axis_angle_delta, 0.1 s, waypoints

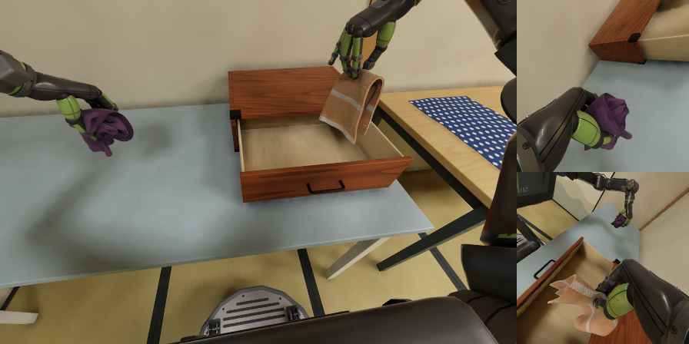R 510 -291 296, -1 0 -100, 0 100 0, 4, tips 15 27 124, 21 46 124, 4 47 126, -12 47 122, -27 88 110. L 512 301 201, 0 0 -100, -86 51 0, 37, tips 20 -20 125, 21 -72 125, 4 -72 125, -13 -72 122, -27 -74 109. Base. Head -8 49. Camera 99 -11 465, 65 -9 -76, -14 -99 0

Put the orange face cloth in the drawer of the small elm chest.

right position: 0.0 0.0 0.0; rotation: -0.92 -0.19 -0.35 0.1; gripper: 0.0; thumb: 0.5 3.9 -1.8; index: -0.3 -2.0 -1.2; middle: 0.1 -1.2 -0.7; ring: 0.0 0.1 0.1; little: 0.0 0.0 0.0
left position: 0.0 0.0 0.0; rotation: 0.01 -0.12 0.99 0.5; gripper: 3.6; thumb: -0.1 -0.1 0.0; index: 0.0 0.0 0.0; middle: 0.0 0.1 -0.1; ring: 0.0 0.0 0.1; little: 0.0 0.0 0.0
base: 0.0 -0.2 0.0
head: 0.6 -0.3
